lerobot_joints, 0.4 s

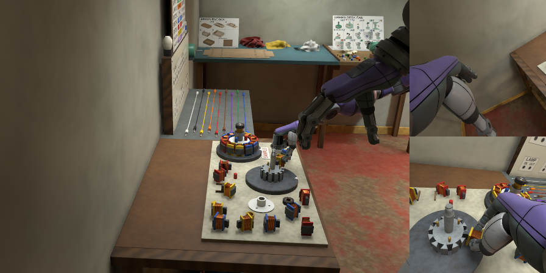R joints -10 60 -5 113 23 -47 79, 387 -370 79, 20 27 -94, 82 -57 1, 7, tips 15 32 124, 15 61 125, 6 45 63, -10 43 56. L joints 88 65 -50 124 71 -96 51, 420 242 415, 0 0 -100, -100 0 0, 96, tips 15 12 123, 21 -106 124, 4 -106 125, -13 -107 122. Torso joints 531. Base. Camera 645 870 684, 0 -92 -39, -100 0 1
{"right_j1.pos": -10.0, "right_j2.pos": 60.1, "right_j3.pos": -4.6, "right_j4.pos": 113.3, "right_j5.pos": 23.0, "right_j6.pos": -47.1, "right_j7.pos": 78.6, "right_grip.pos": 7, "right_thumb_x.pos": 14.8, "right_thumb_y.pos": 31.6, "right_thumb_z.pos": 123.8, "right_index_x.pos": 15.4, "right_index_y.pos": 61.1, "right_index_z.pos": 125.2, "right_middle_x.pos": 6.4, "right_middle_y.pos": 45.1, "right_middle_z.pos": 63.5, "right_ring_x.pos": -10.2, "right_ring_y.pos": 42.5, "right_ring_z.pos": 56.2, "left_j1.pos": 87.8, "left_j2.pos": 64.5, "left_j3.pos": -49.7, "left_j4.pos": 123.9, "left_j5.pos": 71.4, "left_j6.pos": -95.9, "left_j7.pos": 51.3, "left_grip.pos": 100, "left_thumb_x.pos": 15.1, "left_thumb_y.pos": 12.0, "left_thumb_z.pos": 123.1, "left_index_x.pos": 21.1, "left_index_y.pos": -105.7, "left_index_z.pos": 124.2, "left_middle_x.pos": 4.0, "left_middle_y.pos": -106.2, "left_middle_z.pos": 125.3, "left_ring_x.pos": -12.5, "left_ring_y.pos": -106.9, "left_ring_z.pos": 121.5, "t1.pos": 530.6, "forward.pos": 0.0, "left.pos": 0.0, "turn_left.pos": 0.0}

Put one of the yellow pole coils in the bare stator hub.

{"right_j1.pos": -9.5, "right_j2.pos": 58.7, "right_j3.pos": -5.7, "right_j4.pos": 111.8, "right_j5.pos": 21.9, "right_j6.pos": -46.1, "right_j7.pos": 78.1, "right_grip.pos": 0, "right_thumb_x.pos": 16.0, "right_thumb_y.pos": 44.1, "right_thumb_z.pos": 119.9, "right_index_x.pos": 17.4, "right_index_y.pos": 48.3, "right_index_z.pos": 121.1, "right_middle_x.pos": 6.3, "right_middle_y.pos": 44.6, "right_middle_z.pos": 63.7, "right_ring_x.pos": -10.2, "right_ring_y.pos": 41.8, "right_ring_z.pos": 56.8, "left_j1.pos": 87.8, "left_j2.pos": 64.5, "left_j3.pos": -49.7, "left_j4.pos": 123.9, "left_j5.pos": 71.4, "left_j6.pos": -95.9, "left_j7.pos": 51.3, "left_grip.pos": 100, "left_thumb_x.pos": 15.1, "left_thumb_y.pos": 12.0, "left_thumb_z.pos": 123.1, "left_index_x.pos": 21.1, "left_index_y.pos": -105.7, "left_index_z.pos": 124.2, "left_middle_x.pos": 4.0, "left_middle_y.pos": -106.2, "left_middle_z.pos": 125.3, "left_ring_x.pos": -12.5, "left_ring_y.pos": -106.9, "left_ring_z.pos": 121.5, "t1.pos": 530.7, "forward.pos": 0.0, "left.pos": -0.1, "turn_left.pos": 0.0}
